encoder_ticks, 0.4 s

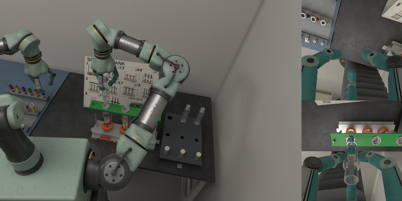R joints 120 33 -90 104 -105 123 -20, 430 -137 370, 0 0 -100, -64 -77 0, 27, tips 0 -22 146, 19 11 146, -19 11 146. L joints 112 34 -100 98 -107 109 -22, 497 160 269, 0 -1 -100, 64 -77 0, 44, tips 0 30 147, 26 -15 147, -26 -15 147. Torso joints 342. Base. Camera -226 -254 1008, 67 -9 -74, -2 -99 10
3417,2423,1023,3229,858,3453,1820,27,0,-22,146,19,11,146,-19,11,146,3318,2432,913,3168,829,3286,1798,44,0,30,147,26,-15,147,-26,-15,147,342,0,0,2048

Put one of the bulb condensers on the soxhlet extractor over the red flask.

3405,2421,1029,3241,859,3443,1840,13,0,-16,144,12,7,144,-11,7,143,3318,2433,913,3169,829,3286,1798,44,0,30,147,26,-15,147,-26,-15,147,342,0,0,2048
